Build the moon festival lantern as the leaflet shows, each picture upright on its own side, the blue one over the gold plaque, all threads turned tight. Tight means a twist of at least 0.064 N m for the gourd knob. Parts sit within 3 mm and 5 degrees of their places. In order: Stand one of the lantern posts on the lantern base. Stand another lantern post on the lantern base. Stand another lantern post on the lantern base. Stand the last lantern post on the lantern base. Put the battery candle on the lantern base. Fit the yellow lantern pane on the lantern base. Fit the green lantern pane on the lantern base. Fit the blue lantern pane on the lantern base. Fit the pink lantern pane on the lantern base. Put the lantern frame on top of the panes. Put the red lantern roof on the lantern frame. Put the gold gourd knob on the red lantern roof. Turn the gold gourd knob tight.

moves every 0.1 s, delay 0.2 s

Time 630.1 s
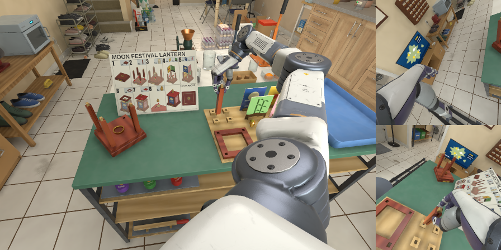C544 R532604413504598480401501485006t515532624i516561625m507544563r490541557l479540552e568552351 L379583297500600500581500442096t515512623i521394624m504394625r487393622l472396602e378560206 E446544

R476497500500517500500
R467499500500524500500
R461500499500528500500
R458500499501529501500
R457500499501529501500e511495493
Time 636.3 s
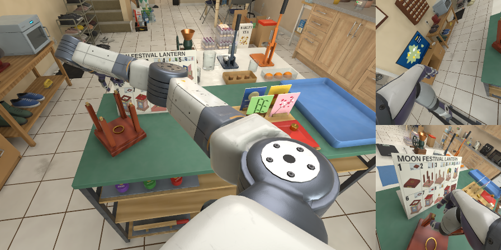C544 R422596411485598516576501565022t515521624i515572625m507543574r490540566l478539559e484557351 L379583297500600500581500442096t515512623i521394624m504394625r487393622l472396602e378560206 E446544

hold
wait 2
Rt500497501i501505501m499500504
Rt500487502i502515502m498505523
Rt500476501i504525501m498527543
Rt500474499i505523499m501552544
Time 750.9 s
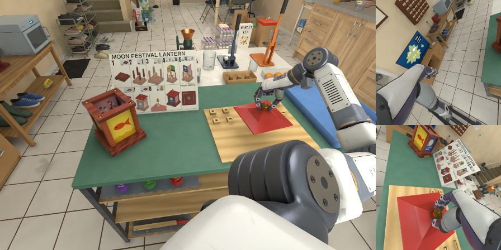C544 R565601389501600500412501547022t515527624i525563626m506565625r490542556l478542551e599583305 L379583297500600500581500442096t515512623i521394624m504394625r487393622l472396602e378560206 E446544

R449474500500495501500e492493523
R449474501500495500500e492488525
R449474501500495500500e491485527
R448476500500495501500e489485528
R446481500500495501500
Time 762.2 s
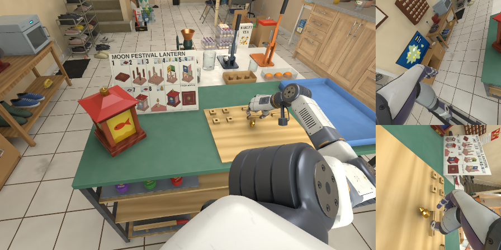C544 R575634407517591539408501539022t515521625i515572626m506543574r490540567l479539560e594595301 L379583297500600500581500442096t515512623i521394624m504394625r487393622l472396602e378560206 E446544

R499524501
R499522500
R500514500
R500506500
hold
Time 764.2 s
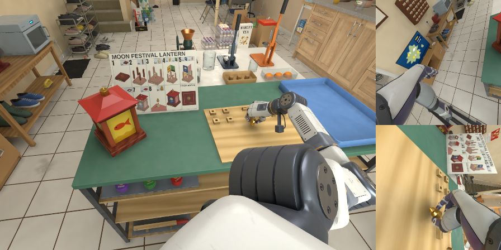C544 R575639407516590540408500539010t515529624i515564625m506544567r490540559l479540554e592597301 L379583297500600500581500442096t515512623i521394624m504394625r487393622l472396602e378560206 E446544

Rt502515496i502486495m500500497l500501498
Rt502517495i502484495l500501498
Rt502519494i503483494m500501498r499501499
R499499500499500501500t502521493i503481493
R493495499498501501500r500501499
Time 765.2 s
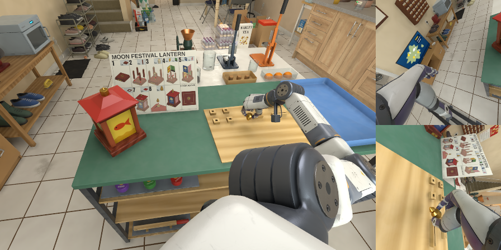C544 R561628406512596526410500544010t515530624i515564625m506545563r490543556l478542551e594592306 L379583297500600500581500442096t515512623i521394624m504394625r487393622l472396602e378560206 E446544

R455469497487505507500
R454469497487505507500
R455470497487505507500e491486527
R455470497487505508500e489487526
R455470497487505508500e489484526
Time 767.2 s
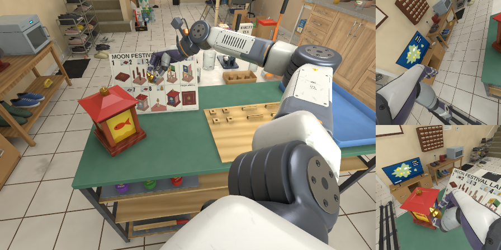C544 R457578395444566450434500575010t515530624i515564625m506545563r490543556l478542551e567546351 L379583297500600500581500442096t515512623i521394624m504394625r487393622l472396602e378560206 E446544

R448503495490506513500e471502514
R449502495490506514500e470507513
R452503495491506514500e471516511 Le500500500
R457503496492506512500e474521508 Le500500500
R469506497495504509500e482520504
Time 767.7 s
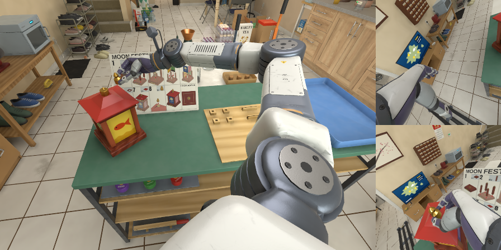C544 R432579393427542446441500580010t515530624i515564625m506545563r490543556l478542551e552549358 L379583297500600500581500442096t515512623i521394624m504394625r487393622l472396602e378560206 E446544

R482507498497503505500e489516502
R493504500499502502500
R499500500
hold
hold
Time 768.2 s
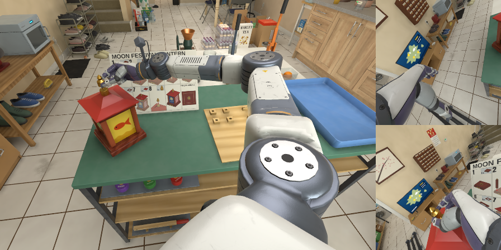C544 R422580392421533447444500583010t515530624i515564625m506545563r490543556l478542551e545555360 L379583297500600500581500442096t515512623i521394624m504394625r487393622l472396602e378560206 E446544

hold
R500501500
R500502500
R499503500501500500500
R499503500e498507500
R499503500501500499500e499505500
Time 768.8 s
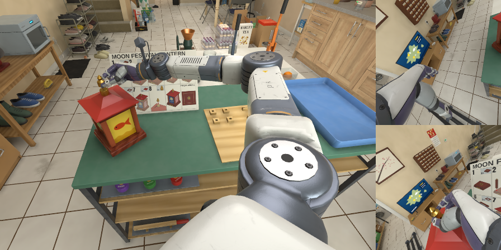C544 R422582392421533448444499583010t515530624i515564625m506545563r490543556l478542551e545556360 L379583297500600500581500442096t515512623i521394624m504394625r487393622l472396602e378560206 E446544

R500503500e499505500
R500502500
R500504500
R500504500
R500505500
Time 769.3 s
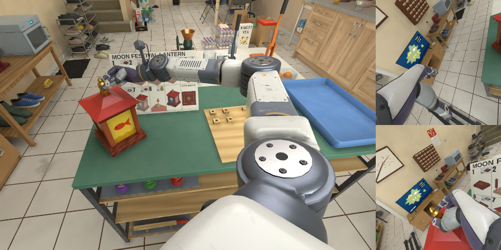C544 R422583392422534448444499583010t515530624i515564625m506545563r490543556l478541551e545559359 L379583297500600500581500442096t515512623i521394624m504394625r487393622l472396602e378560206 E446544

R500503500
R500502500e501506499
hold
hold
hold
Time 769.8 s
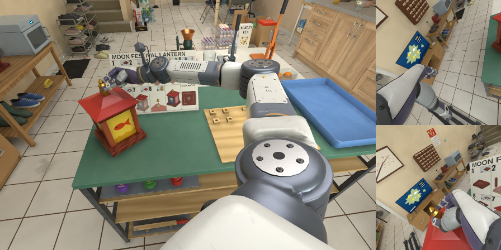C544 R422585392422534448445499583009t515530624i515564625m506545563r490543556l478542551e545560359 L379583297500600500581500442096t515512623i521394624m504394625r487393622l472396602e378560206 E446544

hold
Rt501510497i502490497
Rt499500500i500499500
Rt500498500i500502500
Rt500496500i500504500
Rt500490500i500510500m500500502r500499502l500499501
Rt500490500m500500506r500500504l500499504
Rt500494500r500499504l500499503
Rm500500506r500497504l501499505
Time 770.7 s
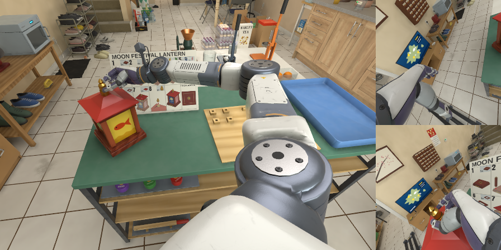C544 R422585392422534448445499583024t515520624i515574625m506545566r490543558l478541553e545560359 L379583297500600500581500442096t515512623i521394624m504394625r487393622l472396602e378560206 E446544

R499499500501500498500m500499505r500497504
R499497499503500496500m500499504r500499505l501499504
R499495499506499491500m500499503l500500502
R499492498510499484500r500500502l500500502e495476503
R498490498513500480500r500500501e492470503 Le500500500
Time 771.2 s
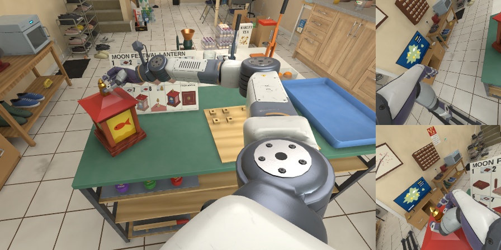C544 R421584392425542449444499583026t515518624i515575625m506543573r490540565l479539559e545556360 L379583297500600500581500442096t515512623i521394624m504394625r487393622l472396602e378560206 E446544

R497490498515500478500
R497489499516500476500
R496490499516500476500
R496490499517501477500
R496491498516500476500
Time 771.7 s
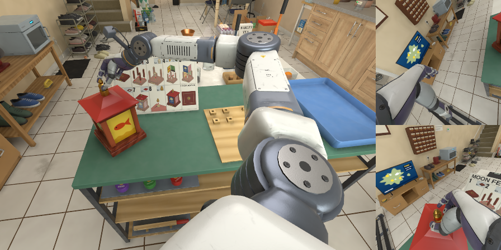C544 R421580391450579465443500582026t515518624i515575625m506543574r490540566l479539560e538542361 L379583297500600500581500442096t515512623i521394624m504394625r487393622l472396602e378560206 E446544

R496491497516500476500
R496491497516500476500e468475496
R496492497515497479500e470477495
R496494497513492483500e476483495
R498497498509486488500
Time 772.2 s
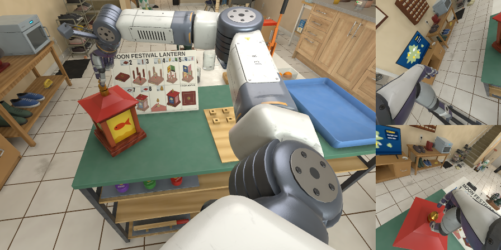C544 R421576391488599492443500582026t515518624i515575625m506543574r490540566l479539560e523530360 L379583297500600500581500442096t515512623i521394624m504394625r487393622l472396602e378560206 E446544

R499499499505480494500
R500499500502475498500
R501500500500472500500
R500500500500472500500
R500500500500472500500
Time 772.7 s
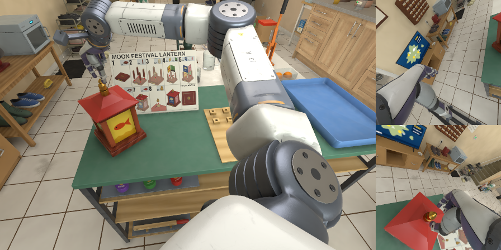C544 R420575391500600500416500555026t515518624i515575625m506543574r490540566l479539560e522530360 L379583297500600500581500442096t515512623i521394624m504394625r487393622l472396602e378560206 E446544

R500500500500472500500
R500501500500472500500e494508501
R500501500500473500500
R500500500500473500500
R500500500499472500500
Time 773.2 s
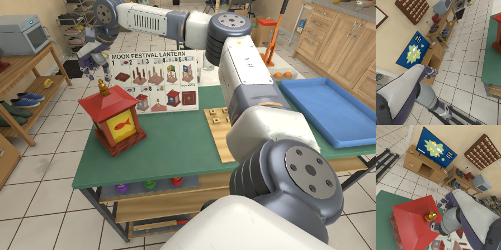C544 R421575391500600500400500506026t515518624i515575625m506543574r490540566l479539560e519535360 L379583297500600500581500442096t515512623i521394624m504394625r487393622l472396602e378560206 E446544

R500500500499472500500
R500500500500472500500
R500500500501474500500
R500500499500478500500
R500500500500485500500e479497494
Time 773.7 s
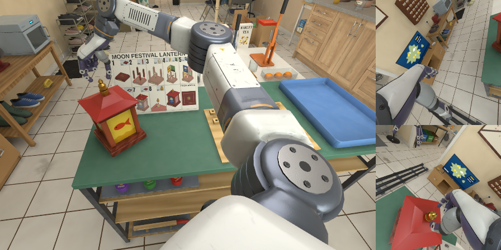C544 R421575391500600500410500457026t515518624i515575625m506543574r490540566l479539560e507539359 L379583297500600500581500442096t515512623i521394624m504394625r487393622l472396602e378560206 E446544

R500500500500491500500
hold
hold
hold
Rt500499501i500502501m500500501
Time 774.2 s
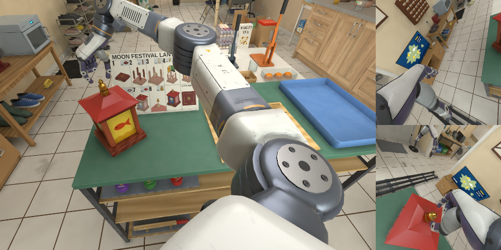C544 R421575391500600500417500444026t515518624i515575625m506543574r490540566l479539560e501539357 L379583297500600500581500442096t515512623i521394624m504394625r487393622l472396602e378560206 E446544

Rt499493502i501509502m499501512
Rt499482501i504519501m498511532
Rt500475499i506521500m499540546
Rt501478497i506517498m501559535
Ri505511497m502543515
Ri503506498m501525501
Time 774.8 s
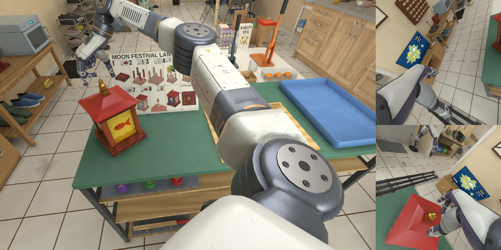C544 R421575391500600500417500444083t515493624i521600626m505581624r490540566l479539560e501539357 L379583297500600500581500442096t515512623i521394624m504394625r487393622l472396602e378560206 E446544

Rm500510499
Rm500506500
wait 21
R500501500t499502501i500499501m500499500
R500502500t499516501i500484501m500488500
R500504500t500513501
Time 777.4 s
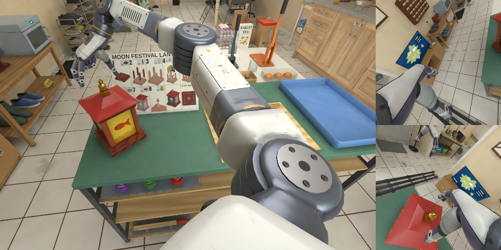C544 R421575391500600500417500444096t516488623i524606624m506607625r490540566l479539560e501539357 L379583297500600500581500442096t515512623i521394624m504394625r487393622l472396602e378560206 E446544

R500508500t500512501i500488500m500488500
R500512501i500489500m500488500
R500513501i500487500m500488500
R500513501t500502498i500488500m500488500
R500510500t500506499m500488500
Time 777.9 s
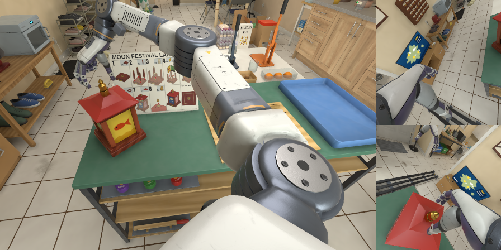C544 R421579391500600500417500444066t515505626i524584626m506588625r490540566l479539560e501541358 L379583297500600500581500442096t515512623i521394624m504394625r487393622l472396602e378560206 E446544

R500506500t500509499i500495500m500489500
Rt500511500i500496500m500495500
Rt500512500m500497500
Rt500502500i500498500m500498500
Rt501505499i499494499m500493499r500500498l500500498
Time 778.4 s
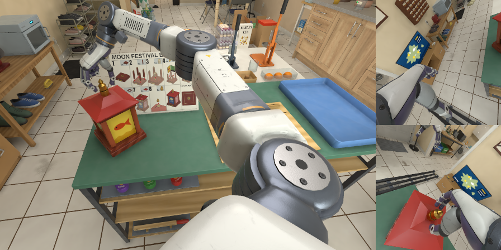C544 R421583391500600500417500444040t515517624i524572625m506572625r490540566l479539560e502543358 L379583297500600500581500442096t515512623i521394624m504394625r487393622l472396602e378560206 E446544

Rt500509500i500489500m500490500r500500501l501500500
Rt500511500i500489500m500490500r500500501
Rt500511500i500496500m500496500r500500501l500500501
Rt500500499m500499499
Rt501505498i499497499m500497498r500500498l500500498
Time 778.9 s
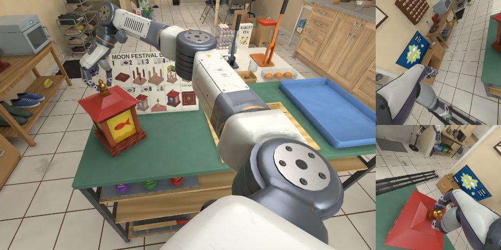C544 R421583391500600500417500444021t515526625i524562626m506563626r490540566l479539560e502543358 L379583297500600500581500442096t515512623i521394624m504394625r487393622l472396602e378560206 E446544

Rt501510497i499494498m500493497r500500497
R500500501500503500500t501512497i499494498r500500497l501500497
R500500500500515500500t501512497i499493498m500492498r500500497
R500500500500530500500t501512497r500500497l501500497e538493508
R501500500500539500500r500500497
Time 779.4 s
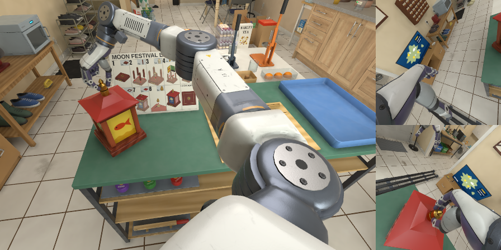C544 R420583391500600500415500448019t515528624i523561625m506562625r490540563l479539557e505543359 L379583297500600500581500442096t515512623i521394624m504394625r487393622l472396602e378560206 E446544

R501501500500543500500r500500497l500500498
R500501500500544500500r500501497l500500498
R500501500500543500500
R500501500501542500500r500501498l500501498
R500501500501542500500e499480496
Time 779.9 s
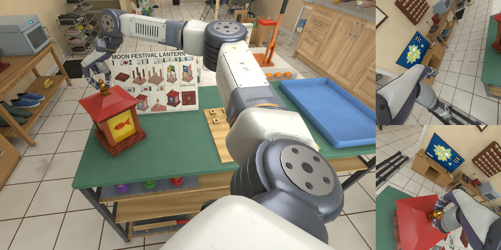C544 R420583391501600500402501518019t515527624i524561625m506562625r490540559l479539553e521536361 L379583297500600500581500442096t515512623i521394624m504394625r487393622l472396602e378560206 E446544

R500501500500542500500
R500501500500545500500r499501499l500501499
R500501500500548499500
R500501500500550499500e463485490
R499501500500550499500m499493497r500502499l500501499
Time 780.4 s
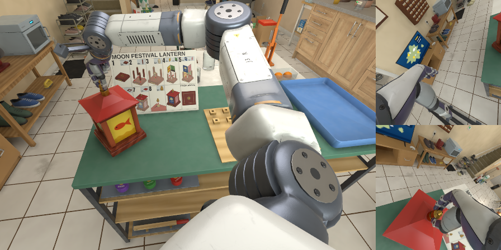C544 R420583391500600499453501588019t515527624i524561625m506562625r490541557l478541551e515528358 L379583297500600500581500442096t515512623i521394624m504394625r487393622l472396602e378560206 E446544

R499501500500550499500
R500501499500550499500t500510498i499495499m500495498r500501500
R500501499500546499500t500503500i500499500m500498500r500499500l500499500e455502482
R500501498500538499500t500499500i500501500m501501500l500499501
R500501498500523499500t500497500i500503500m500503500r500499500
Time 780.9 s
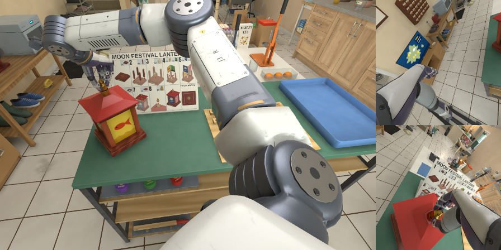C544 R421583391500600499532501595019t515527624i523561625m506562625r490543556l478542551e492525351 L379583297500600500581500442096t515512623i521394624m504394625r487393622l472396602e378560206 E446544

Rt500495500i500505500m500505500
Rt500493500i500510500m500510500r500498503l501499504
R500500499t500498500i500509500m500508500r500499506l501499503
Ri500505500m500504500r500499505l501498504
R499500500500496500500i500501500l501499504
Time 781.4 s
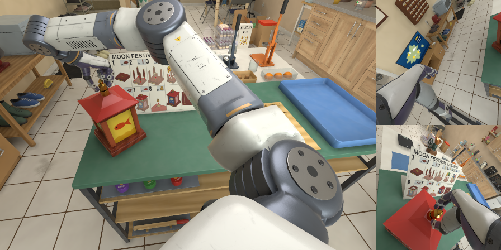C544 R421583391500600500557500582036t515521624i524571625m506572626r490540559l478540554e486527348 L379583297500600500581500442096t515512623i521394624m504394625r487393622l472396602e378560206 E446544

R499500501500481500500i500499500r500500502l500499504
R500500501499466500500r500500502l500500503
R502499500499454501500r500500502e545493517
R502499500499448501500r500500502
R501500500500446501500r500500502
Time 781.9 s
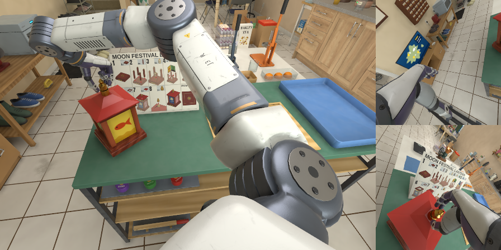C544 R420584391501600499525501597035t515522624i524572625m506572626r490540564l478539559e498525353 L379583297500600500581500442096t515512623i521394624m504394625r487393622l472396602e378560206 E446544

R500500500500447501500e546508512
R500501500500449501500
R500500500500450501500
R500500501499454501500
R500499501499456501500
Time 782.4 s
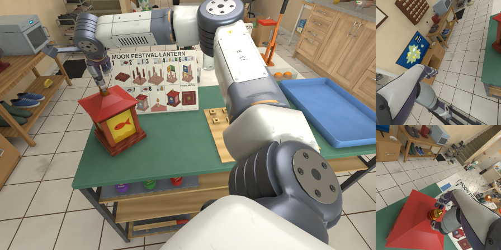C544 R421583391501600500435501576035t515522624i524572625m506572626r490540566l478539559e520530359 L379583297500600500581500442096t515512623i521394624m504394625r487393622l472396602e378560206 E446544

R500500501500458501500
R499500501500457501500e490525504
R499500501500456500500e479530502
R500501501499455500500
R500501500499455500500t500502500i500497500m500497500
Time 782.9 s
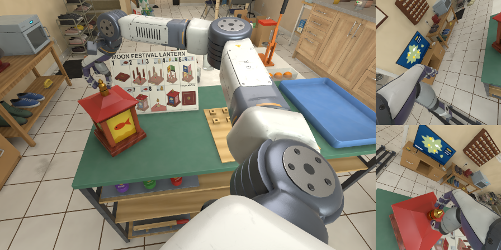C544 R420583391501600501400501504035t515522624i524572625m506572626r490540566l478539559e518542361 L379583297500600500581500442096t515512623i521394624m504394625r487393622l472396602e378560206 E446544

R500500499500465501500t500511500i500488500m500487500
R500500499500480500500t500511500
R501500500500503499500t500509500i500494499m500493499
R500500500500523500500t500502499m500498498
R501500501501537500500t501508497i499496498m500496497r500500498l501500499
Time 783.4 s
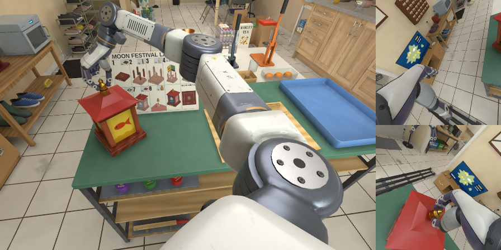C544 R421583391501600500412500452020t515528625i524563626m506563626r490540566l478539559e505545359 L379583297500600500581500442096t515512623i521394624m504394625r487393622l472396602e378560206 E446544

R501500500501543500500t502513496i499494498m499493497r500500497l501500497
R500500500500545500500t502514496i499493498r500500497
R499500499500546500500m500493497r500500497l501500497e521486500
R499499499500545500500r500500497
R500499500500545501500r500500497l501501498
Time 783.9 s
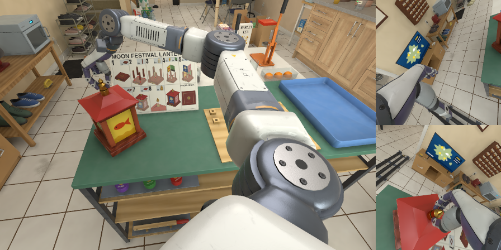C544 R421583391502600500404502527018t515529624i524562625m506563625r490540562l479539556e521542362 L379583297500600500581500442096t515512623i521394624m504394625r487393622l472396602e378560206 E446544

R500500500500545501500r500500497l500500498
R499500500500547500500e481486496
R499500500500548499500r500501498l500500498
R499499500501549499500
R500500500501549499500
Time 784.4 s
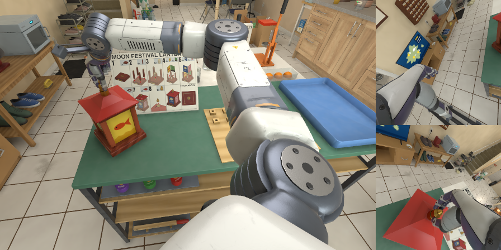C544 R420584391500600499457501590018t515529624i524562625m507562625r491540558l479539553e514535360 L379583297500600500581500442096t515512623i521394624m504394625r487393622l472396602e378560206 E446544

R500500500500550499500m499493498r499501499l500501499e454495487
R500500500500548499500t501509498i499496499m499496499r500501499
R500500499500544499500t500502500i500499500m500499500r500499500l500500501
R500500499500535499500t500498500i500502500m501502500r500499501l500499501
R500500499499519499500t500497500i500504500m501504500
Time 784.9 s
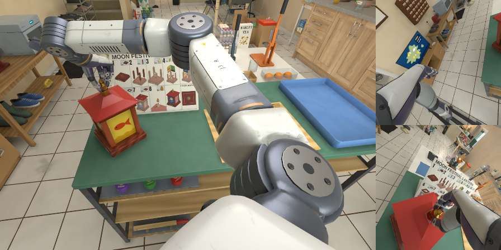C544 R421584391500600500541500591020t515528624i524563625m506563626r490541557l479540552e493534354 L379583297500600500581500442096t515512623i521394624m504394625r487393622l472396602e378560206 E446544

R500500499499506500500t501494500i500508500m500507500r500500501
R501500499500501500500i500507500m500508499r500500502l501499502
Rt500497500m499505499r500501504l501500505
Rr500500504
R499501501500495500500i499501500e504495501
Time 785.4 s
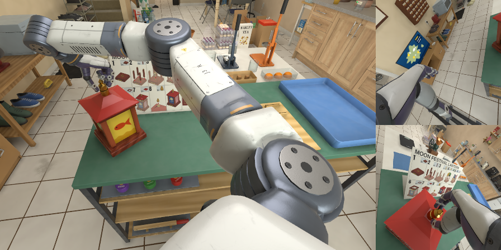C544 R421583391500600500556500583034t515522624i524571625m507571625r490540559l479539554e487535351 L379583297500600500581500442096t515512623i521394624m504394625r487393622l472396602e378560206 E446544

R499500501500480500500r500500502l500500502
R501499500499465500500r500500502l500500502
R502500500499454500500r500500502
R501499501500448501500r500500502e549501516
R500499500500447501500
